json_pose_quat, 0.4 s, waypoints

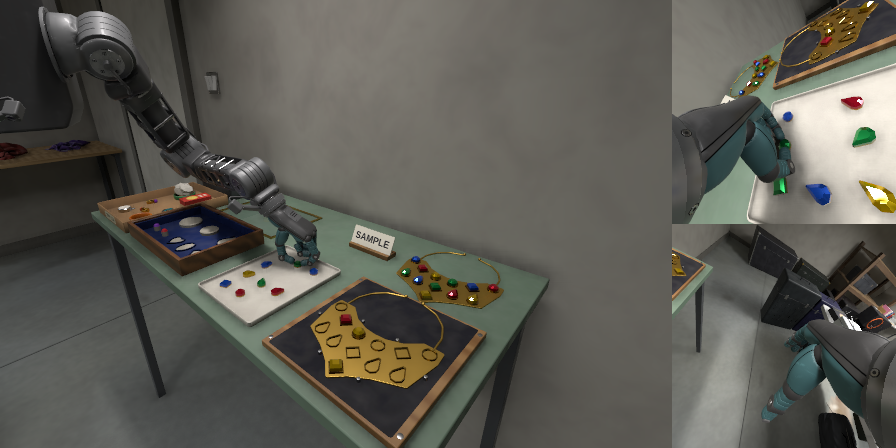R 383 70 203, 0 0 -100, 100 0 0, 96, tips 15 -12 123, 21 106 124, 4 106 125, -13 107 122. L 297 544 5, -1 0 -100, -67 -74 0, 6, tips 17 -31 106, 18 -60 108, 7 -43 74, -10 -40 66. Base. Camera 948 322 394, -83 40 -39, 44 90 -2
{"right": {"position": [0.383, 0.070, 0.203], "rotation": [0.000, 0.707, 0.707, 0.000], "gripper": 0.096, "thumb": [0.015, -0.012, 0.123], "index": [0.021, 0.106, 0.124], "middle": [0.004, 0.106, 0.125], "ring": [-0.013, 0.107, 0.122]}, "left": {"position": [0.297, 0.544, 0.005], "rotation": [0.001, 0.933, -0.361, -0.005], "gripper": 0.006, "thumb": [0.017, -0.031, 0.106], "index": [0.018, -0.060, 0.108], "middle": [0.007, -0.043, 0.074], "ring": [-0.010, -0.040, 0.066]}, "base": [0.000, 0.000, 0.000]}

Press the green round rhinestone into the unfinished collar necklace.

{"left": {"position": [0.304, 0.543, 0.019], "rotation": [0.001, 0.933, -0.359, -0.005], "gripper": 0.000, "thumb": [0.018, -0.036, 0.105], "index": [0.019, -0.056, 0.107], "middle": [0.007, -0.043, 0.069], "ring": [-0.010, -0.040, 0.061]}}
